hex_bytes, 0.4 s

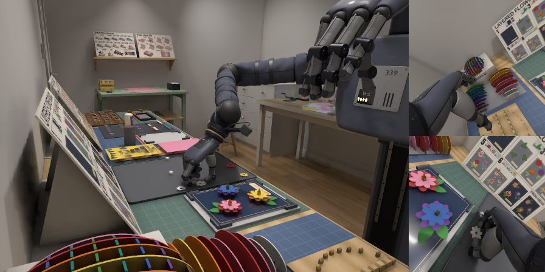R -8 343 726, 0 100 0, -84 0 -55, 14, tips 17 25 106, 18 65 107, 6 43 74, -10 40 65, -21 39 59. L 178 30 369, 0 100 0, 88 0 48, 96, tips 15 12 123, 21 -106 124, 4 -106 125, -13 -107 122, -28 -104 102. Base. Camera 345, 0 26 96, 100 -2 0

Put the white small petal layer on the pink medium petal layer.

7FF80178E800800800E3B8018118017FF7EA7FF8018017E38007FA7DE80C80D7E4800800800800800800000800800800800800800800800800800800800800800800800800800
